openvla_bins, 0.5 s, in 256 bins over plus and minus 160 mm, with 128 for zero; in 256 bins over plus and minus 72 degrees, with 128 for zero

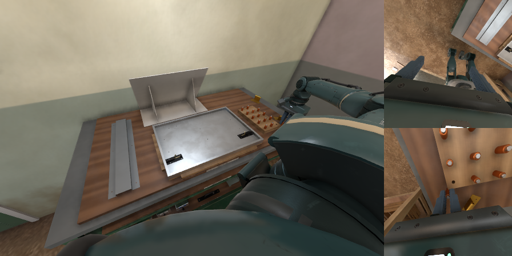R 483 -28 674, 0 74 67, -40 -61 68, 10. L -385 85 71, 0 74 67, 78 -42 47, 110. Base. Head -39 42. Camera 483, 0 -74 -67

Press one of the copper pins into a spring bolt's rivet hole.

113 101 96 128 128 128 0 128 128 128 128 128 128 255 128 128 128 128 128
